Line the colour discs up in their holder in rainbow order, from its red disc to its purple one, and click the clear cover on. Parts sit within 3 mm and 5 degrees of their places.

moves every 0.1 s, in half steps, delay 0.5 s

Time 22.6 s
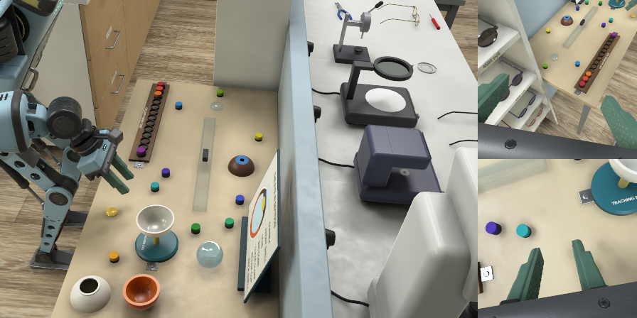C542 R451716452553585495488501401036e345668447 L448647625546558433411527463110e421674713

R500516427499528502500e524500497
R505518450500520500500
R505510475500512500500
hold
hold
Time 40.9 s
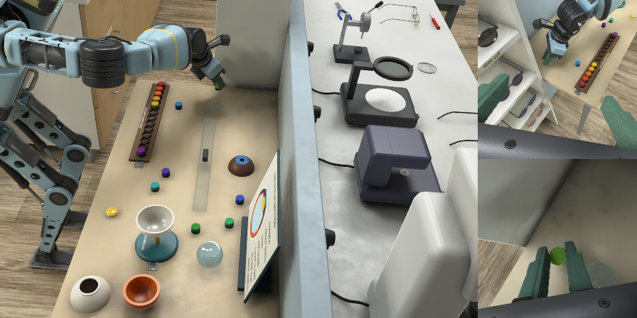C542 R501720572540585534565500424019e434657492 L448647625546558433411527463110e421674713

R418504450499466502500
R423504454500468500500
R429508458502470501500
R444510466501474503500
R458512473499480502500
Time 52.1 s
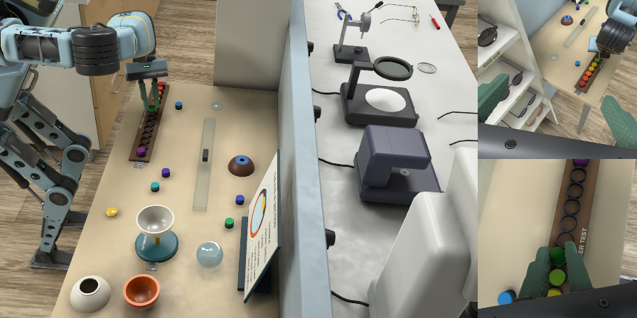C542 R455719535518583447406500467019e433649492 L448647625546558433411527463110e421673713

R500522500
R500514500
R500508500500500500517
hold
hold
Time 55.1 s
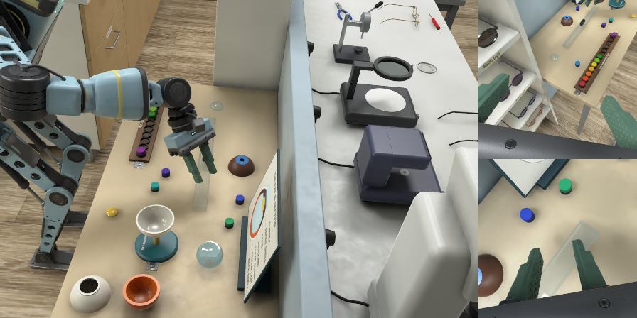C542 R497716462540583462433499426037e404655459 L448647625546558433411527463110e421673713

R505504496
hold
hold
hold
hold
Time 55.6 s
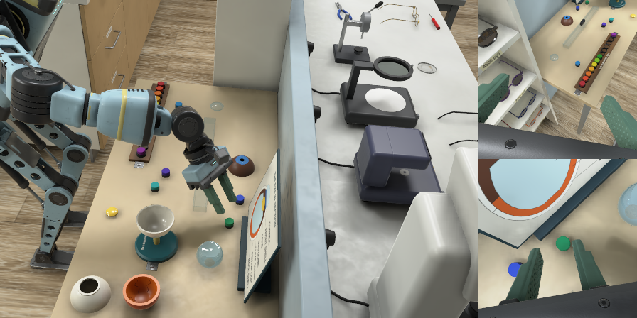C542 R509719443545583468443500418037e409659462 L448647625546558433411527463110e421673713

hold
R501500503
hold
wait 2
R500524493
R503544485
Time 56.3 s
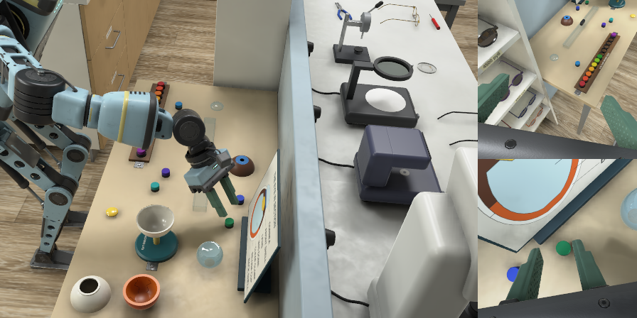C542 R510719443546583468443500418037e409659462 L448647625546558433411527463110e421673713

R507542486
R508526491
R505512496
hold
hold
R500502500500500500477
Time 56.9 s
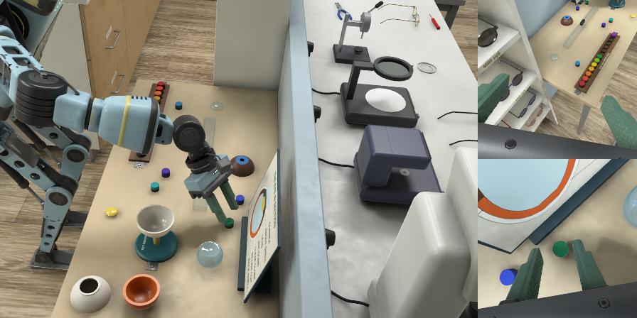C542 R510724442546583468443500418037e410661463 L448647625546558433411527463110e421673713

hold
hold
hold
R499494502
R497470505500502500492
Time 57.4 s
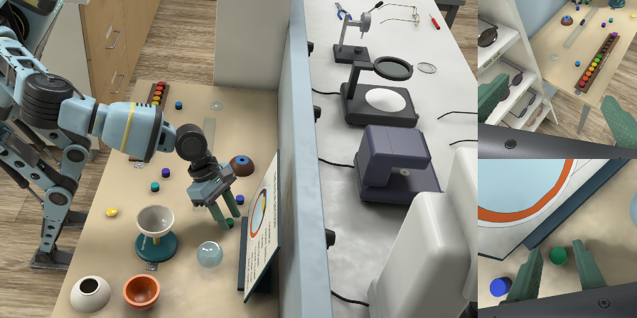C542 R511728440546583468443500418037e412663464 L448647625546558433411527463110e421673713

R491444513500506500500
R473442539500512500500e478462487 Le500498500
R453454567499516502500
R442474584499518502500
R440490590500520500500
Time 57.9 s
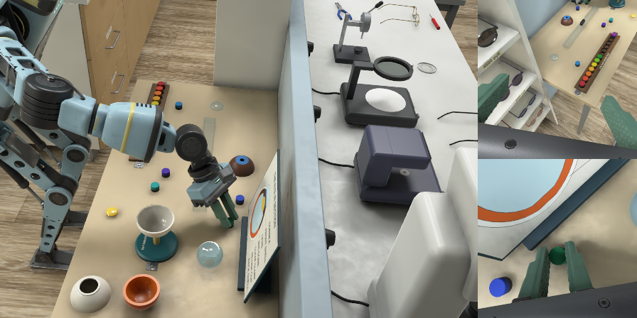C542 R511728441546583468443500418020e412663464 L448647625546558433411527463110e421673713

R440500590502518501500
R440502590501518503500e499488502
R440502593501518503500e510484510
R439502594499518502500e519486515
R439504591499520502500e525488520
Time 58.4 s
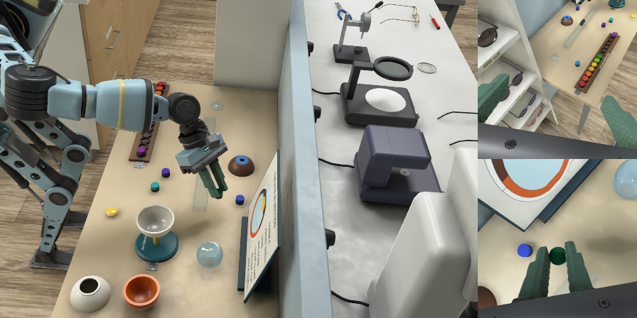C542 R502715454542583463434500425020e405655460 L448647625546558433411527463110e421673713

R439504591502520501500e532488527
R440504593502518501500
R439504591501518503500
R439502591501518503500
R440504593501518503500e551488553
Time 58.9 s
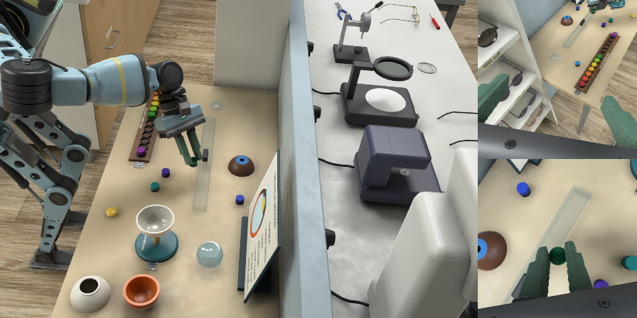C542 R486715480535583456422500437020e406652461 L448647625546558433411527463110e421673713

R443506589499518502500e552488555
R446506584500516500500e549494559
R453510572502514501500e542498556
R462512554501512503500
R476512534500508500500
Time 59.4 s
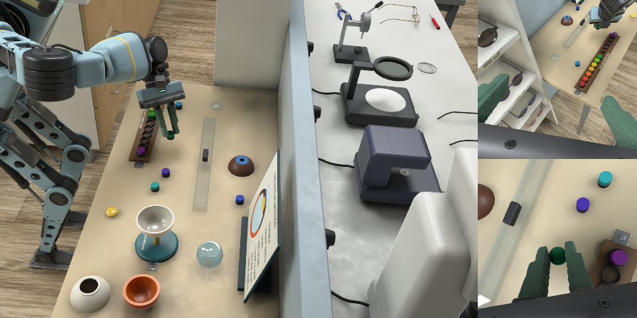C542 R470715505527583451412500452020e416649469 L448647625546558433411527463110e421673713

R488512521500504500500
R494508508502502501500
R499502502
hold
hold
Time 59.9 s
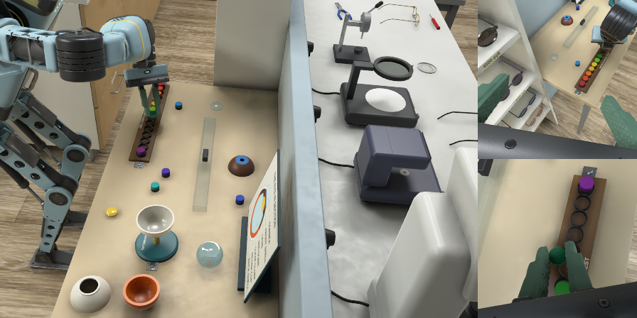C542 R457717526519583448406500465020e428648485 L448647625546558433411527463110e421673713

R500514500
R499528502
R499528502
R500522500
R500514500
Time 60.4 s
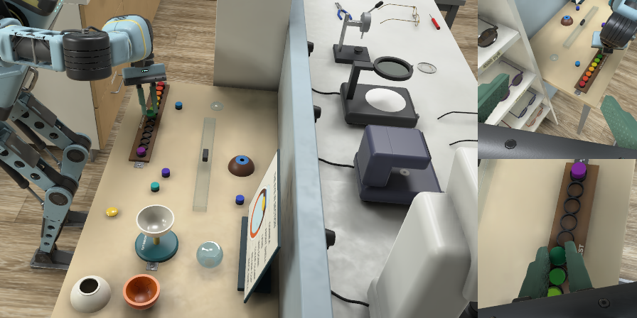C542 R455719529518583448406500467020e430649487 L448647625546558433411527463110e421673713

R500508500500500500517
R500504500
hold
hold
R500496500
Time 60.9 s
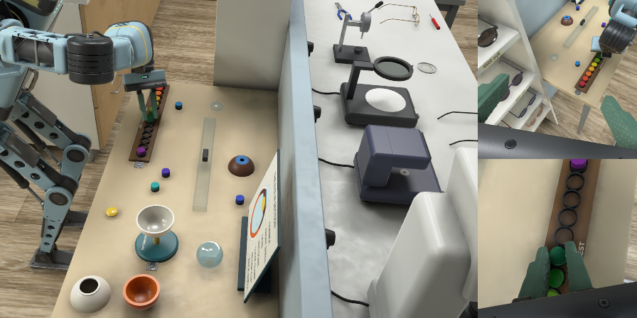C542 R455725529518583448406500467020e431652487 L448647625546558433411527463110e421673713

R501474496500496500500
R503452482500490500500
R507452451502484501500
R510464422502476501500e432482419
R513480404502472501500e416496407
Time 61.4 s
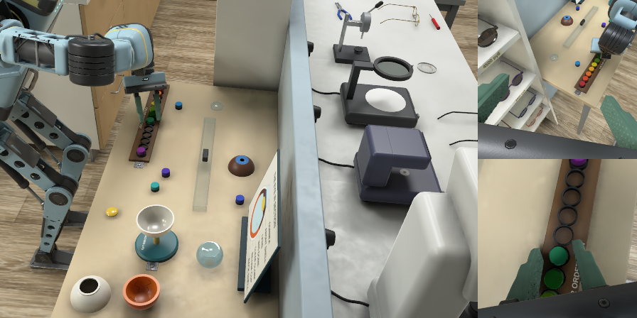C542 R455726529518583448406500467037e431653488 L448647625546558433411527463110e421673713

R514492403503472502500e406508408
R514498403503472502500
R514500403502472501500
R512502401502472501500
R513504404502472501500
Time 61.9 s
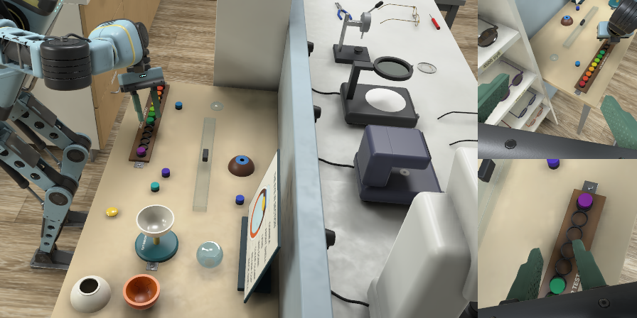C542 R457715517525584452412500453037e421648476 L448647625546558433411527463110e421673713

R515506405502472501500
R517510409502474501500
R516514428500478500500
R514518451500484500500
R509512477500492500500
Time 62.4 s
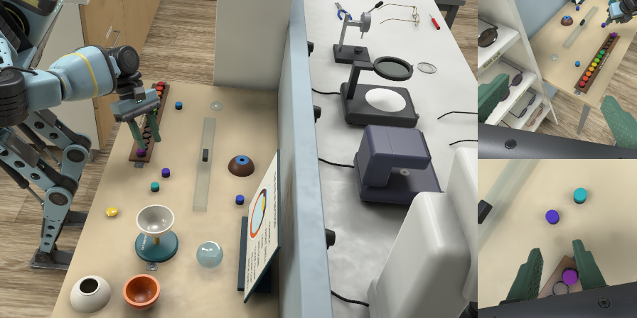C542 R460716489535586463428499431037e394655454 L448647625546558433411527463110e421673713

hold
hold
hold
hold
R503524495
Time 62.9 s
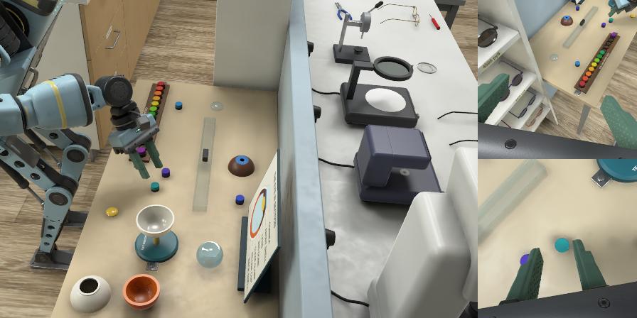C542 R464719469540587471443500418037e375664447 L448647625546558433411527463110e421673713

R507544490
R508542491
R509528494
R505514496
hold
hold
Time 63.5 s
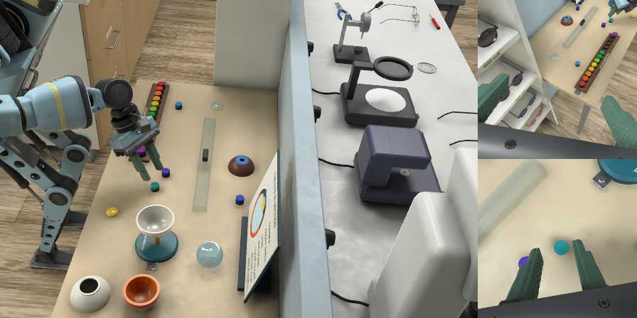C542 R464721469541587471443500418037e375664447 L448647625546558433411527463110e421673713

R500500500500500500477
hold
hold
hold
R499494502
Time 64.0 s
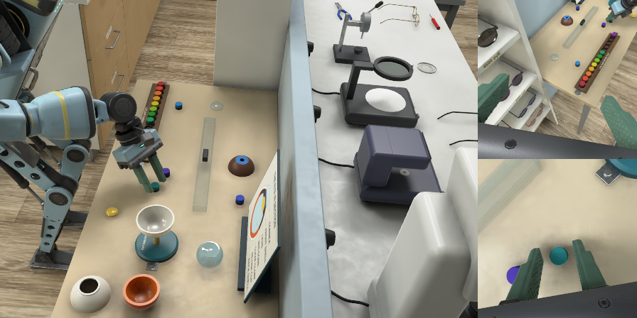C542 R465728467541587471443500418037e377665447 L448647625546558433411527463110e421673713

R497470505500504500492
R495446514500510500500
R491444548500520500500
R485456582500528500500
R480476598499532502500e583456531
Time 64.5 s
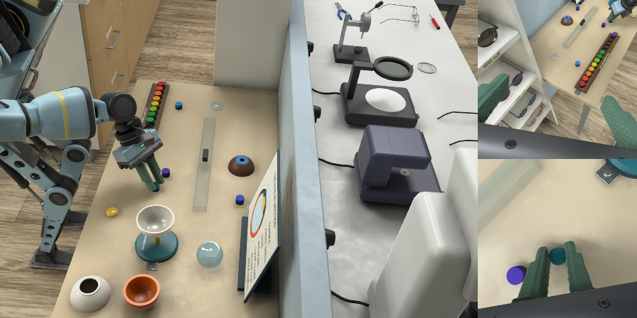C542 R465728467541587471443500418020e377665447 L448647625546558433411527463110e421673713

R479494604501532503500
R479500604502532501500
R477502606502532501500
R478504602500532500500e599476571
R480506596500530500500e588476573
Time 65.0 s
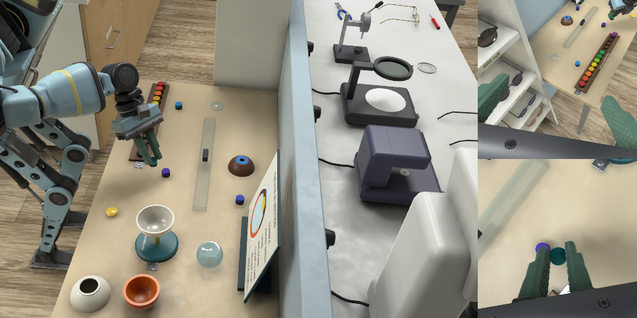C542 R463716480536587465430500429020e383661449 L448647625546558433411527463110e421673713

R483508581502526501500
R486512566502520501500
R492512543500514500500
R494514523500508500500
R497508508502504501500
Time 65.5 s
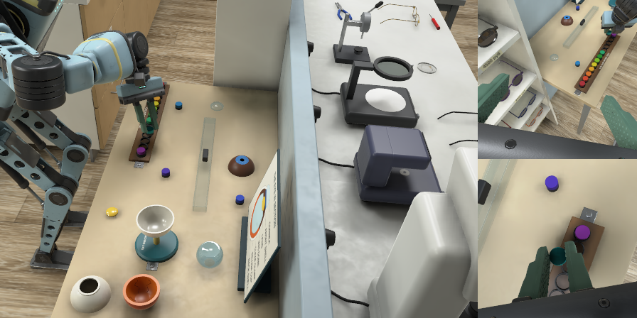C542 R457716509524586455412500453020e410652464 L448647625546558433411527463110e421673713

hold
hold
hold
hold
hold
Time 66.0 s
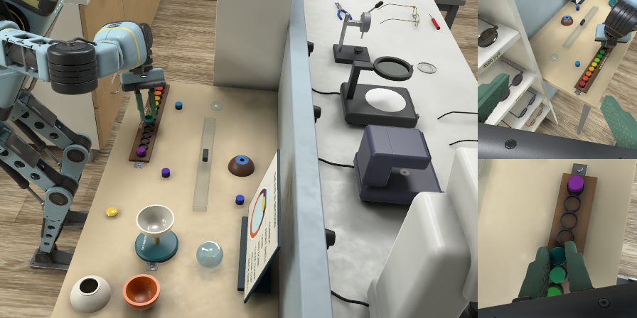C542 R455719523517587453406500466020e424651478 L448647625546558433411527463110e421673713

hold
R501500498
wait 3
R499514502
R497528501
R498528499
R500522500
R499516502
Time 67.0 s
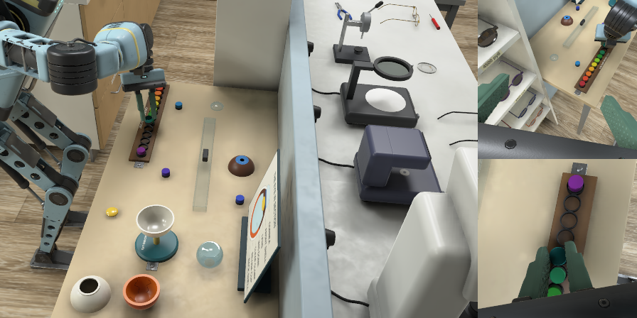C542 R455719522516587453406500467020e424651477 L448647625546558433411527463110e421673713

R500508500500500500516
hold
hold
hold
R500498500
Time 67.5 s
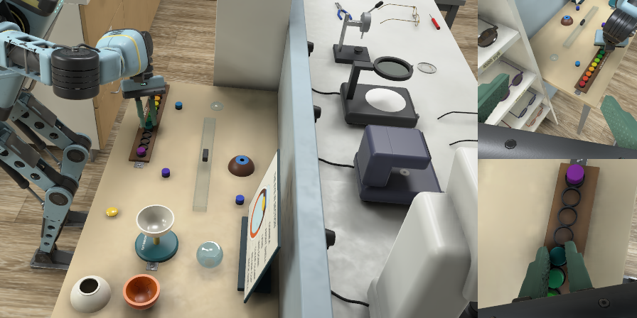C542 R454725522516587453406499467020e425654478 L448647625546558433411527463110e421673713

R502484501500494500500
R503468502500486500500
R505468503501476498500e485474490
R505476506501468498500
R508482510500462500500
R510484514500462500500
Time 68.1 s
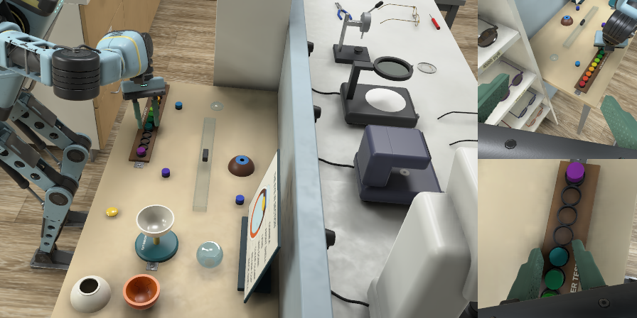C542 R454726522516587453406499467036e425655478 L448647625546558433411527463110e421673713

R513486516500462500500
R513490519500462500500
R512492521500464500500
R512494521500464500500e491492492
R514496522500462500500e491494492
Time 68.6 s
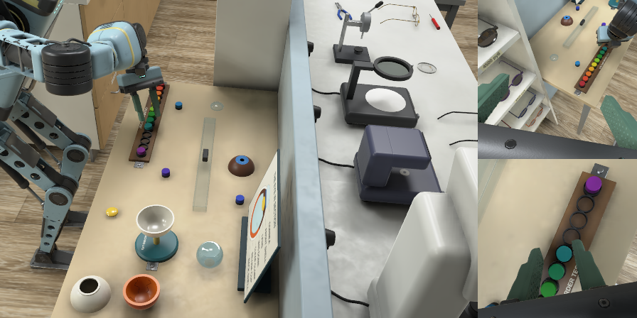C542 R456718524527587459417500444036e421650475 L448647625546558433411527463110e421673713

R514498522501462498500e490496490
R511498522501462498500e490500490
R511498522500462500500
R511500522500462500500
R514502522500462500500
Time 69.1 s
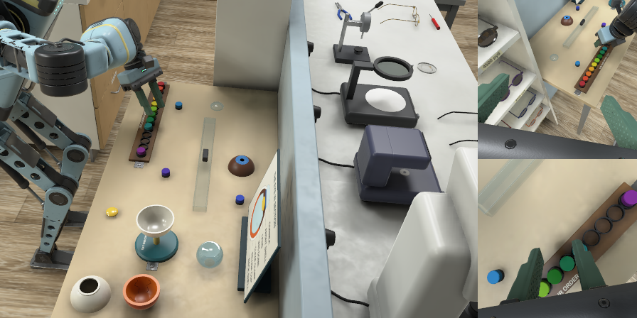C542 R460716529540587471442500419036e419649473 L448647625546558433411527463110e421673713

R511502522500464500500
R511502522501464498500
R511502522501462498500e490498490
R511502522500462500500e493498495
R510500524500462500500e495504494
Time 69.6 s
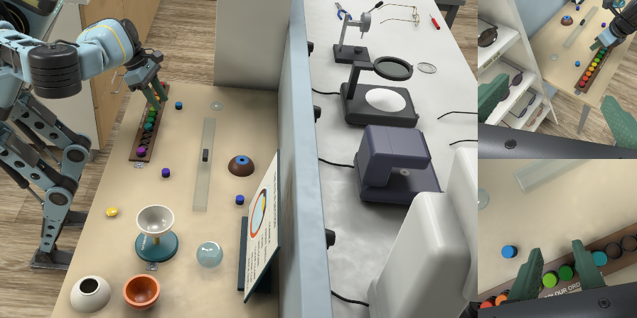C542 R463715535548587487475500403036e417649470 L448647625546558433411527463110e421673713

R508502523502462501500e493504493
R510504521502464501500
R510506521500464500500
R508504523501462498500
R508506520501462498500
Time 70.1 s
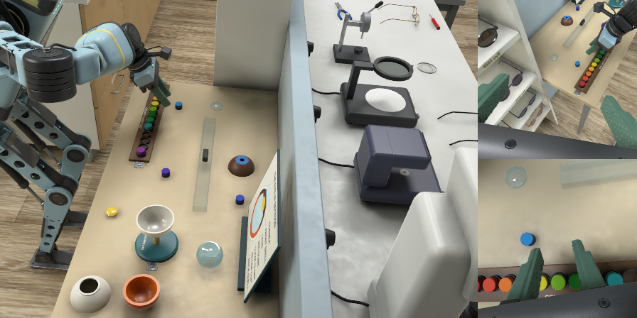C542 R467716542550587505511499401036e415650468 L448647625546558433411527463110e421673713

R506508519500462500500
R507510517500464500500e503498502
R507510515500470500500e505500503
R503508509500478500500e503502502
R502504504500488500500e502502501
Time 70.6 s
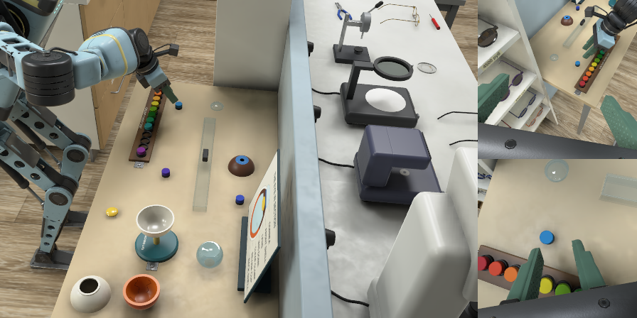C542 R469717548544587523546500411036e414652467 L448647625546558433411527463110e421673713

R500500500
hold
hold
R508524506
R515544513
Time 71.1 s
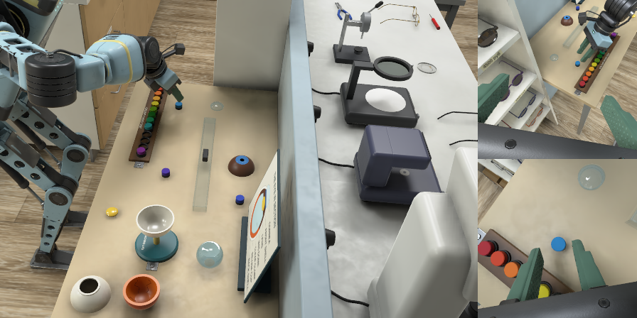C542 R471719552535587535570500429036e415652468 L448647625546558433411527463110e421673713

R515542513
R510528510
hold
R499502502
R500500500
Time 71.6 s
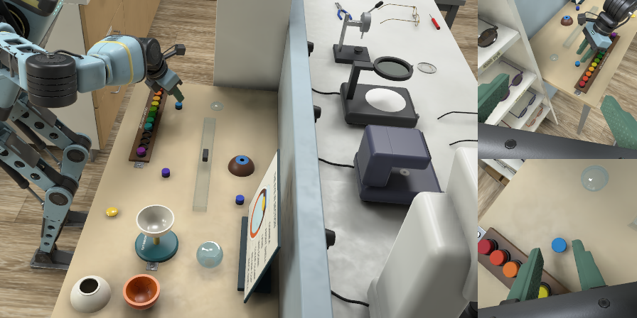C542 R471721552535587535571500430036e416654469 L448647625546558433411527463110e421673713

R500502500500500500477
hold
hold
hold
R498484499500498500500
